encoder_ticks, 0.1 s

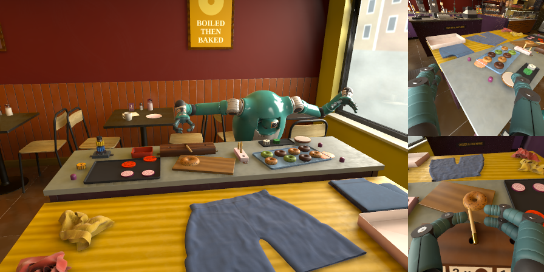R joints -32 61 76 108 -76 52 -109, 374 -633 1007, 87 1 -49, 0 -100 -1, 25, tips 0 -22 130, 12 21 130, -12 20 131. L joints -12 59 81 118 -51 75 -121, 341 435 1089, 72 -61 -32, -64 -77 1, 126, tips 0 75 145, 12 -74 147, -12 -74 147. Torso joints 373. Base. Camera 1901 -803 1514, -93 17 -33, 19 98 0
1684,2741,2917,3273,1188,2639,804,25,0,-22,130,12,21,130,-12,20,131,1917,2723,2975,3394,1471,2898,675,126,0,75,145,12,-74,147,-12,-74,147,373,0,0,2048

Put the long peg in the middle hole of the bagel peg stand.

1642,2809,2927,3235,1193,2706,820,25,0,-22,129,12,20,130,-12,20,131,1917,2723,2975,3394,1471,2898,674,126,0,75,145,12,-74,147,-12,-74,147,373,0,0,2048
